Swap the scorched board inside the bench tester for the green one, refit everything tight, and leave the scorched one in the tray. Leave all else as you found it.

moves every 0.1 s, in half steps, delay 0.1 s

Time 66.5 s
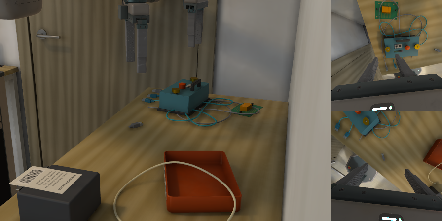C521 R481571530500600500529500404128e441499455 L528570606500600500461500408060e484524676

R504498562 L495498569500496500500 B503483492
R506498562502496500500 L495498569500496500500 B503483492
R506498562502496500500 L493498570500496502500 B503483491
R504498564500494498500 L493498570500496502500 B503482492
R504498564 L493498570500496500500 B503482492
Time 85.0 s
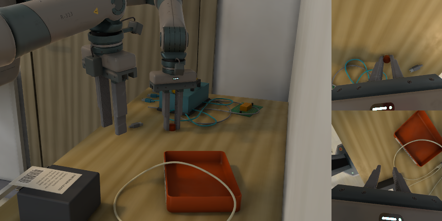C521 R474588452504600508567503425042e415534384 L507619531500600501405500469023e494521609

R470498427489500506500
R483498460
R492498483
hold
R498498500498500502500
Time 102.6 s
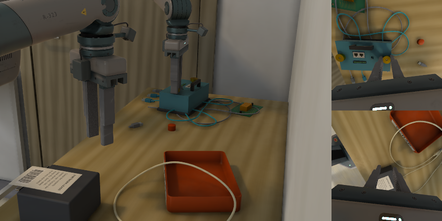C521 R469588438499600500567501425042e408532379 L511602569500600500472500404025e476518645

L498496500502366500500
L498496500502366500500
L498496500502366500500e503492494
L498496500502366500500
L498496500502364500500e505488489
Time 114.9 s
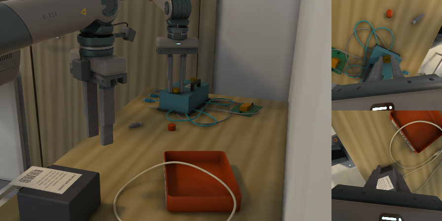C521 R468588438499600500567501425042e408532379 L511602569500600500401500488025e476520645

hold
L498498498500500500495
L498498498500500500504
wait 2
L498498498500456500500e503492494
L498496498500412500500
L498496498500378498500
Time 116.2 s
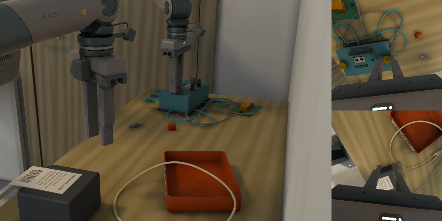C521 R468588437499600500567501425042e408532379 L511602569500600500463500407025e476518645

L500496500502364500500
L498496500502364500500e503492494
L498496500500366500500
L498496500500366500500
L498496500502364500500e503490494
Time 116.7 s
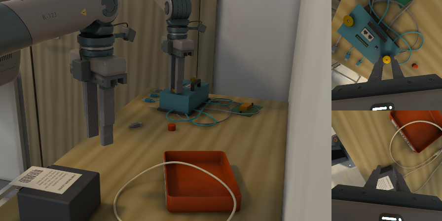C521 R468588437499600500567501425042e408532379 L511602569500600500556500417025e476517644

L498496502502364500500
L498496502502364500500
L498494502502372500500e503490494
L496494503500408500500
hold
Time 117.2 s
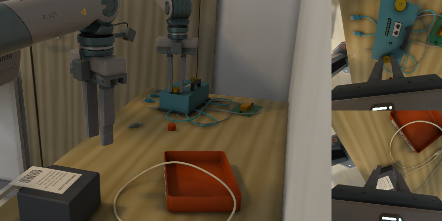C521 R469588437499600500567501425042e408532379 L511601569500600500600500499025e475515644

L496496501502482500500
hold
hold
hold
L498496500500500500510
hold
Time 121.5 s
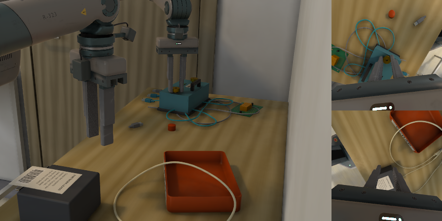C521 R468588437499600500567501425042e408532379 L511602569500600500401500483025e476519645

L498496500500370500500e503492494
L496496501500366500500
L498498498500366500500
L496498499500364500500e503492494
L496498499500366500500
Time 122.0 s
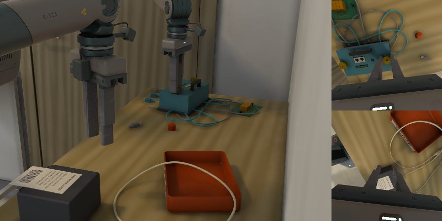C521 R469588438499600500567501425042e408532379 L511601569500600500454500411025e476518645

L496496499500366500500
L496496499500366500500e503494494
L496496499500364500500
L496496499500364500500
L496496499500364500500e503492494
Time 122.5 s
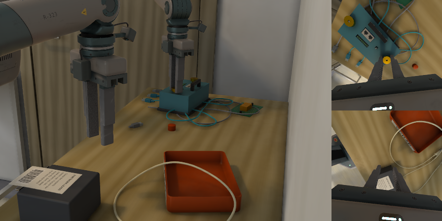C521 R469588438499600500567501425042e408532379 L511601569500600500557500418025e476516644

L498496498500366498500
L498496498500366498500
L497496496500372498500e503492494
L497496496498408500500
L497496496498450500500
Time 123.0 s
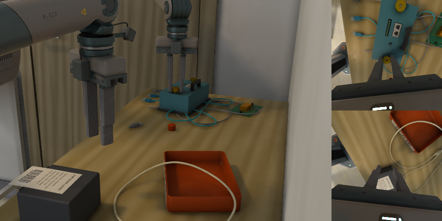C521 R468588438499600500567501425042e408532379 L511601569500600501600500491025e475515644

hold
hold
hold
hold
L498496498500502500510
hold
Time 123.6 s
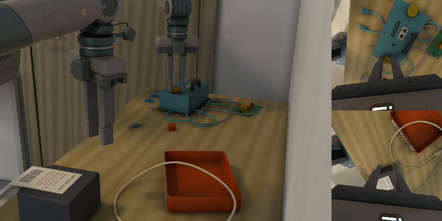C521 R469588438499600500567501425042e408532379 L511601569500600500599500513025e475515644

hold
hold
L498498500500524500500
L498498500500564500500
L498500500500604500500e503502496
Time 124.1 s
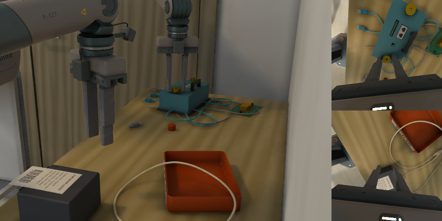C521 R468588437499600500567501425042e408532379 L511601569500600500600500510035e475515644

L498500500500626500500
L496498499500632500500
L496498499500634500500
L498498498500634500500e504506497
L498500500500636500500
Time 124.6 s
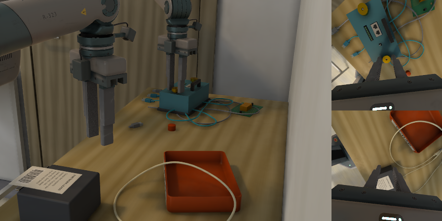C521 R468588438499600500567501425042e408532379 L511601569500600500574500432035e476516644

L498498500500636500500
L498498500500636500500e503502496
L498498500500634500500
L498498500500634500500
L498498500500634500500
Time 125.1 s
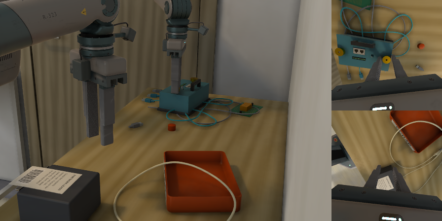C521 R468588438499600500567501425042e408532379 L511601569500600500475500403035e475517645

L498498500500636500500e504508497
L498498500500636500500
L498498498500636500500e503498496
L498498498500610500500
L498498498500570500500
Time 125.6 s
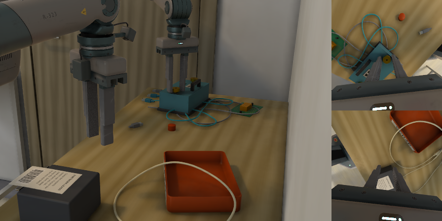C521 R468588438499600500567501425042e408532379 L511601569500600500406500467035e476519645

hold
hold
L496498501500500498495
hold
L498498500500500500495
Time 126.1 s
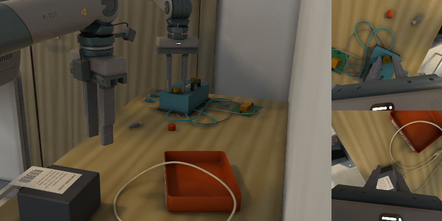C521 R469588438499600500567501425042e408532379 L511601569500600500401500488029e476519645

L498498500500500500495
hold
L498498500500500500495
hold
L498498500500500500495
L498498498502500500504
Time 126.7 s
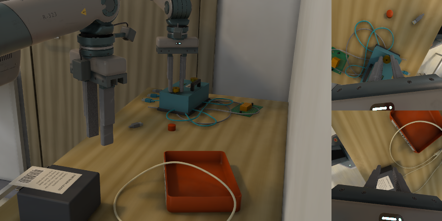C521 R468588438499600500567501425042e408532379 L511601569500600500401500488025e475519645

hold
hold
hold
L498498500500456498500
L498498500500412498500
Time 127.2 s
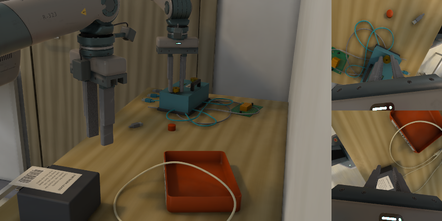C521 R468588438499600500567501425042e408532379 L511601569500600501401500488025e476518644

L496498501500378498500e502498498
L496496501498370500500
L498496500498366500500e501490496
L498496500500366500500
L498496498500364500500
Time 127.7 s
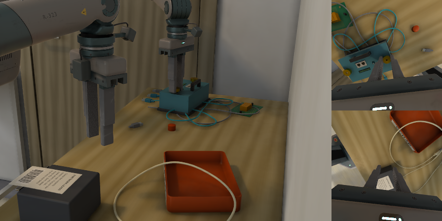C521 R469588438499600500567501425042e408532379 L511601569500600500446500416025e475518645

L498498498500366500500e503494494
L498498498500366500500
L498498500500366500500
L498496500500364498500e501492496
L498496500500364498500
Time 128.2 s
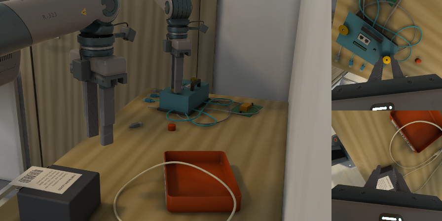C521 R469588438499600500567501425042e408532379 L511601569500600501539501408025e476517644

L496496499500364498500
L496496499500366500500e503492494
L498498498500366500500
L498496498500372500500
L498496498500408498500
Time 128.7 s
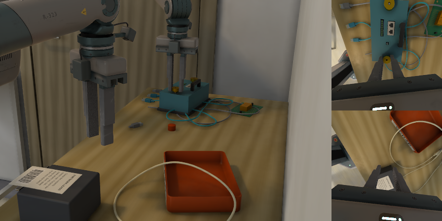C521 R469588438499600500567501425042e408532379 L511601569500600501596500472025e476515644

L498496498500450498500
hold
hold
hold
hold
L498498498500500500510
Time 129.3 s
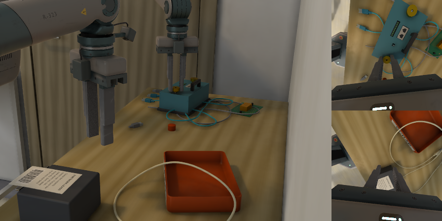C521 R468588438499600500567501425042e408532379 L511601569500600501599500513025e475515644

hold
hold
hold
L496498501500524500500e502498498
L496498501500566500500
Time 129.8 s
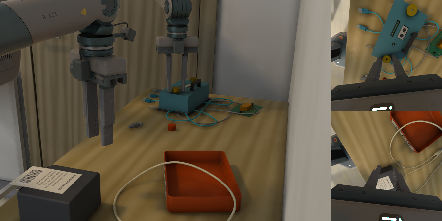C521 R468588437499600500567501425042e408532379 L511601569500600501599500512035e476515644

L498498500500604500500e502500498
L498498500500626500500
L498498500500632500500
L498498500500634500500e504508497
L498500500500634502500
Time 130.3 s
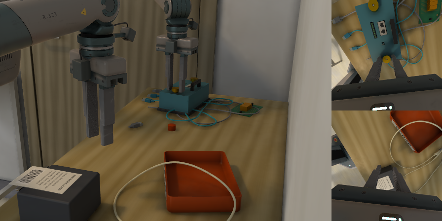C521 R468588438499600500567501425042e408532379 L511601569500600500585500448035e475516644

L498498500500634502500e505500493
L498498500500636500500
L498498500500636500500
L496498501500636500500e502506500
L498498500500634500500
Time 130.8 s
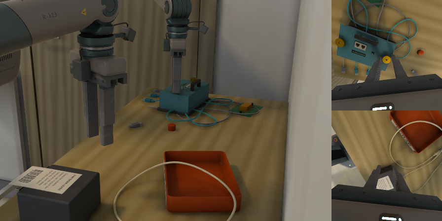C521 R468588438499600500567501425042e408532379 L511601569500600500494500400035e475517645

L498498500500634500500
L498500498500634500500e504504497
L498498498500636500500
L498498498500636500500
L498498500500612498500
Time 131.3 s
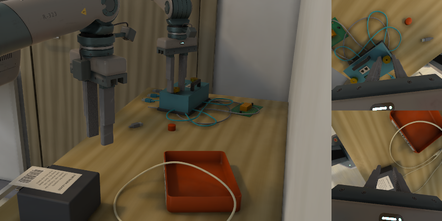C521 R469588438499600500567501425042e408532379 L511601569500600500414500449035e476518645

L498498500500570498500
hold
hold
L496498501502502500495
hold
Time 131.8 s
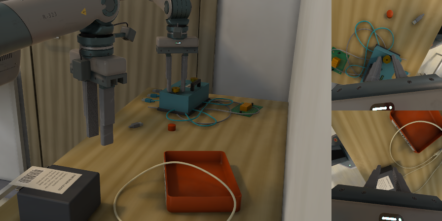C521 R468588438499600500567501425042e408532379 L511601569500600500401500488035e475520645

L498498498500500500495
L498498498
L498498498500498500495e505494491
hold
L498498500500500500495
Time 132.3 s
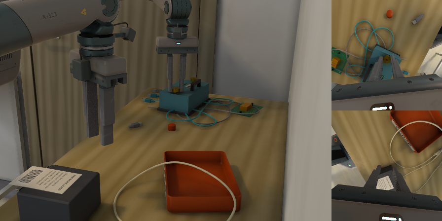C521 R468588438499600500567501425042e408532379 L511601569500600500401500488025e476519645

L498498500500500500504
hold
hold
L498498500500456500500
L498498500500412500500
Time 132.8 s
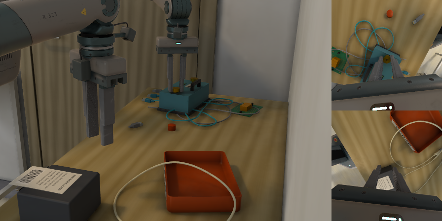C521 R468588438499600500567501425042e408532379 L511601569500600500401500487025e476519645

L498498500500380500500e503494494
L498498498500370500500
L498496498500366500500
L498496498500364498500e503492494
L498496500500364498500
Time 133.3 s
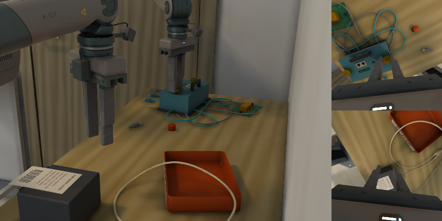C521 R468588437499600500567501425042e408532379 L511601569500600500446500416025e476518645

L498496500500366498500
L496498501500366500500e503492494
L496498501500366500500
L498498498500364500500
L498496498500364500500e503492494
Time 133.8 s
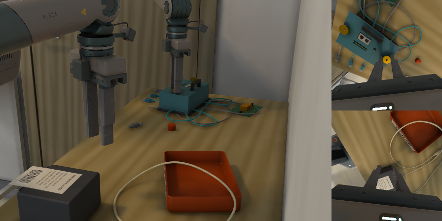C521 R469588438499600500567501425042e408532379 L511601569500600501539501408025e476517644

L498496500500366498500
L498496500500366498500
L498496498500366498500e501492496
L498496498500372500500
L498496498500408500500
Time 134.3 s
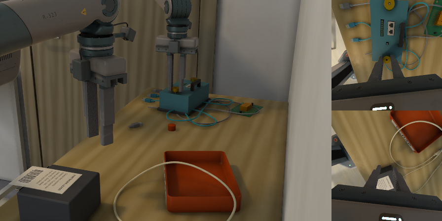C521 R468588438499600500567501425042e408532379 L511601569500600501598500481025e475515644

L498498500500450500500
hold
hold
hold
hold
L498498498500500500510
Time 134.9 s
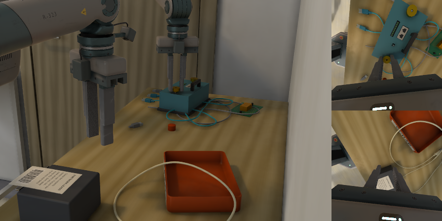C521 R468588438499600500567501425042e408532379 L511601569500600501599500513025e475515644

hold
hold
hold
L496498501500524500500
L496498501500566500500e502500498
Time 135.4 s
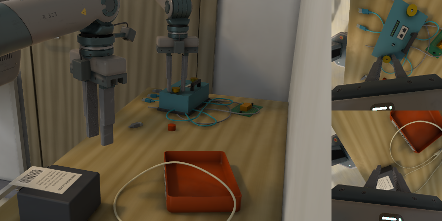C521 R468588438499600500567501425042e408532379 L511601569500600501599500512035e476515644

L496498501500604500500
L498498500500626500500
L498498498500632500500e504506497
L498498500500634500500
L498498500500634500500
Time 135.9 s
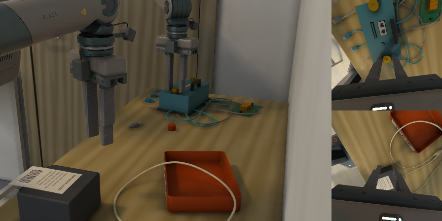C521 R468588438499600500567501425042e408532379 L511601569500600500580500440035e475516644

L498498500500634500500e502504500
L498498500500636500500
L498498500500636500500
L498498500500636500500e503502496
L498498500500634500500
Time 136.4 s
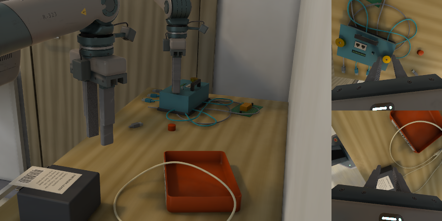C521 R468588438499600500567501425042e408532379 L511601569500600500494500400035e475517645

L498498498500634500500
L498498498502634500500
L498500500502636500500e505506495
L498498500500636500500
L498498500500612500500
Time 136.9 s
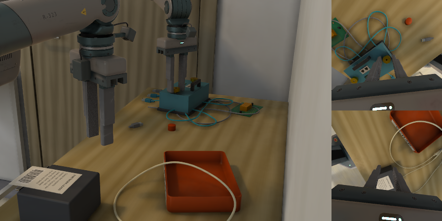C521 R468588438499600500567501425042e408532379 L511601569500600500419500441035e476518645

L496498501500570500500
hold
hold
L498498498500500500495
hold
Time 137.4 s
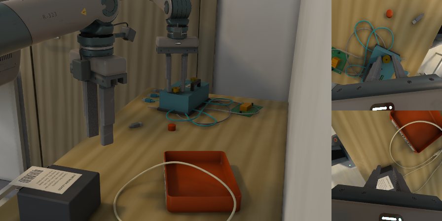C521 R468588438499600500567501425042e408532379 L511601569500600500401500488035e476519645

L498498498500500500495
L498498498500500500495
L498498500500500500495
L498498500500500500495
hold
L498498500500500500495
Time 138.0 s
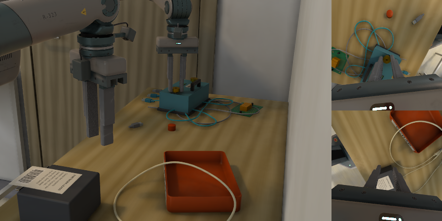C521 R468588438499600500567501425042e408532379 L511601569500600500401500488025e476519645

L498498500500500500504
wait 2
L498496498500456498500e503492494
L498496498500412498500
L498496498500378498500
L496498501500368500500e503494494
L496498501500366500500
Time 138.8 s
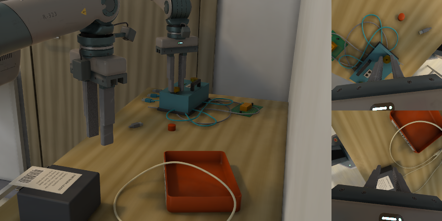C521 R468588438499600500567501425042e408532379 L511601569500600500413501451025e476519645

L498498500500366500500
L498496498500366500500e503492494
L498496498500366500500
L498496498500364500500
L498498500500364500500e503492494
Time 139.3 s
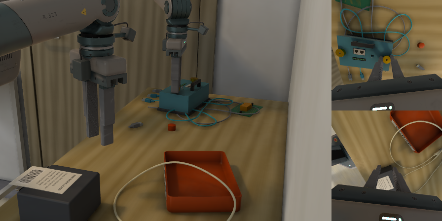C521 R469588438499600500567501425042e408532379 L511601569500600501482501402025e476517644

L498498500500364498500
L498496500500366498500
L496496499500366498500e501492496
L498496498500364500500
L498498498500364500500
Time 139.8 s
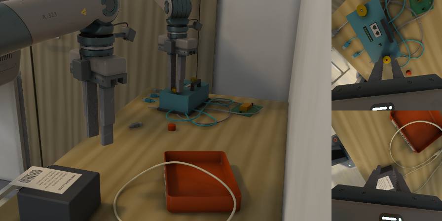C521 R468588438499600500567501425042e408532379 L511601569500600501572500430025e476516644

L498498498500372500500e503492494
L498498498500408498500
L498496498
hold
hold
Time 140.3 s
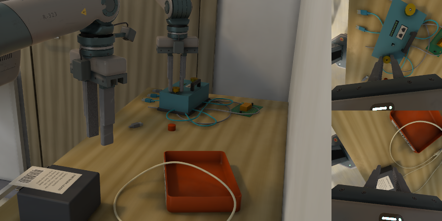C521 R469588438499600500567501425042e408532379 L511601569500600501600500509025e476514644

hold
hold
L498498498500500500510
hold
hold
hold
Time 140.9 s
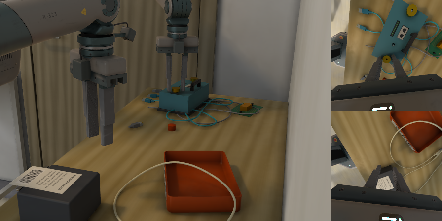C521 R468588438499600500567501425042e408532379 L511601569500600501599500513035e476514644

L496498501500524500500
L496498501500564500500
L498498500500604500500e502506500
L498498500500626500500
L498498500500632500500
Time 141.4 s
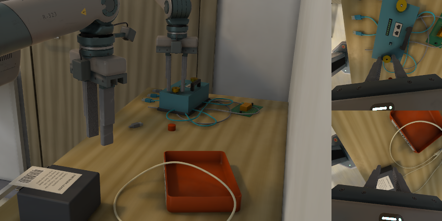C521 R468588438499600500567501425042e408532379 L511601569500600501599500484035e476515644

L498498500500634500500e504508497
L498498500500634502500
L498498500500636500500e503502496
L498498500500636500500
L498498500500636500500
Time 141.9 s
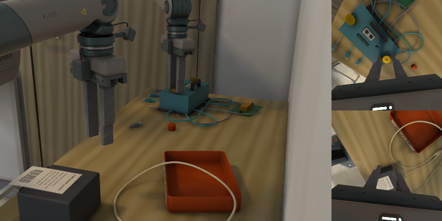C521 R468587438499600500567501425042e408532379 L511601569500600500551500414035e476517644

L498498500500634500500e505504493
L498498500500634500500
L498498500500634500500
L496498501500636500500e505506493
L498498498502636500500
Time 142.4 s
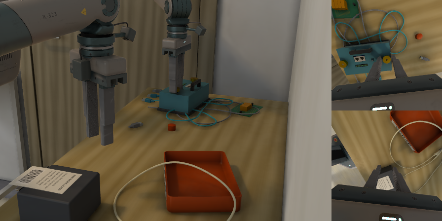C521 R469588438499600500567501425042e408532379 L511601569500600500457500410035e475518645

L498498498500636500500
L498498498500612500500
L498498500500568500500
hold
hold
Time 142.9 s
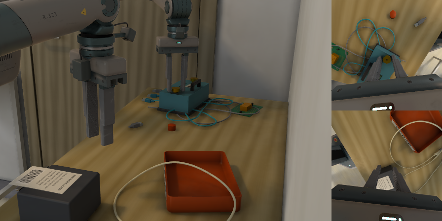C521 R468588437499600500567501425042e408532379 L511601569500600500402500480035e476519645

L496498501500502500495
hold
L496498501500500500495
Le503492494
L498498498500500500495
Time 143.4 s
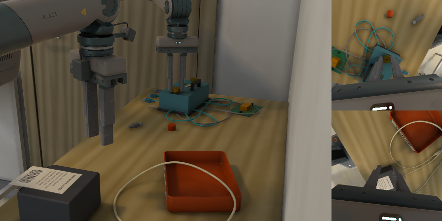C521 R468588438499600500567501425042e408532379 L511601569500600500401500487025e476520645

hold
L498498498500500500495
L498498500500500500504
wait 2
L498498500500454498500
L498496500500408498500
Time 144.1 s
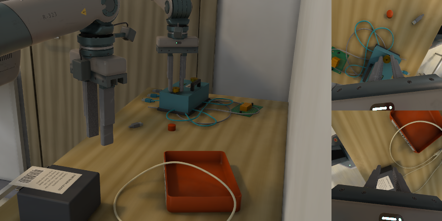C521 R468588438499600500567501425042e408532379 L511601569500600500401500487025e476518645

L498494500500374500500e503494494
L498494498500364500500
L498494498500364500500
L498496498500366500500e503492494
L498496500500368500500
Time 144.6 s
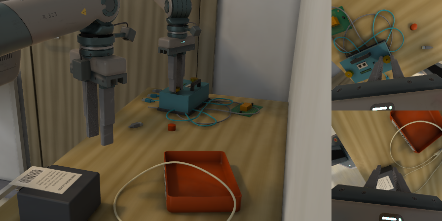C521 R468588438499600500567501425042e408532379 L511600569500600500440500420025e475518645

L498498500500368500500
L496498501500370500500e503492494
L496498499500370500500
L498496498500370498500
L498496498500370498500e503494494
